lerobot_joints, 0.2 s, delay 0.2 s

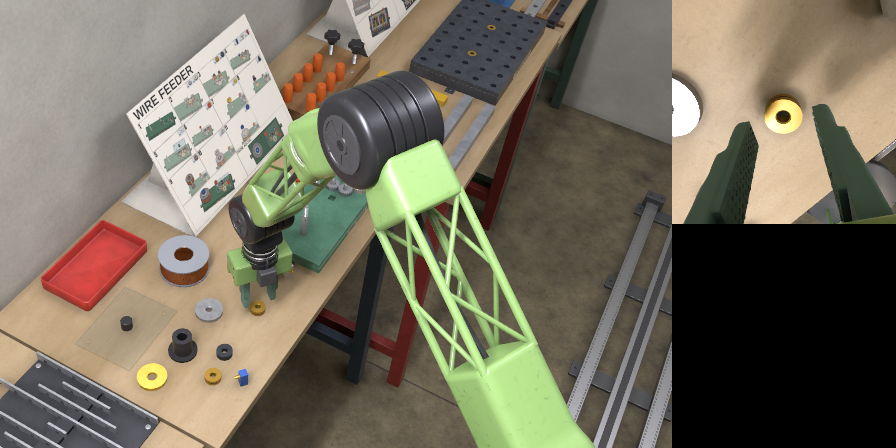R joints -3 51 101 0 28 11, 883 47 31, 0 0 -100, -12 -99 0, 42. Torso joints 717. Base. Camera -18 574 1352, 55 -42 -72, -53 -85 9
{"j1.pos": -3.3, "j2.pos": 51.0, "j3.pos": 100.6, "j4.pos": -0.5, "j5.pos": 28.4, "j6.pos": 10.6, "grip.pos": 41, "t1.pos": 717.2, "forward.pos": 0.0, "left.pos": 0.0, "turn_left.pos": 0.0}

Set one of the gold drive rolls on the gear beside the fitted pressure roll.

{"j1.pos": -3.4, "j2.pos": 51.5, "j3.pos": 100.7, "j4.pos": -0.1, "j5.pos": 28.0, "j6.pos": 10.4, "grip.pos": 41, "t1.pos": 717.2, "forward.pos": 0.0, "left.pos": 0.0, "turn_left.pos": 0.0}
